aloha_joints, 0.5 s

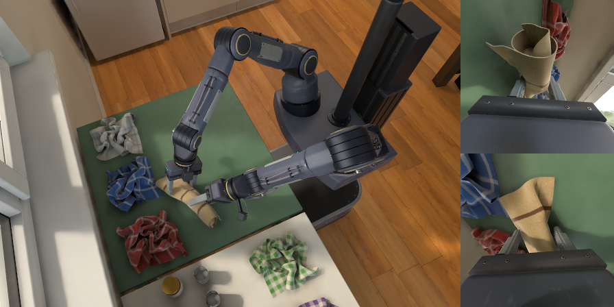R joints -16 55 8 69 -28 42 -56, 641 17 832, 34 23 -91, -94 3 -34, 69. L joints -5 37 2 110 5 -22 -110, 613 102 859, 81 -27 -52, 54 -2 84, 43. Torso joints 405. Base. Camera 651 490 1867, -19 -44 -88, -90 44 -3
[-0.094, 0.650, 0.032, 1.926, 0.091, -0.391, -1.913, 0.39, -0.274, 0.968, 0.145, 1.199, -0.495, 0.740, -0.969, 0.63, 0.405, 0.000, 0.000, 0.000]

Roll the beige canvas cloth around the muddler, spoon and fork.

[-0.094, 0.650, 0.033, 1.927, 0.090, -0.392, -1.913, 0.36, -0.270, 0.981, 0.146, 1.181, -0.494, 0.746, -0.977, 0.56, 0.405, 0.000, 0.000, 0.000]
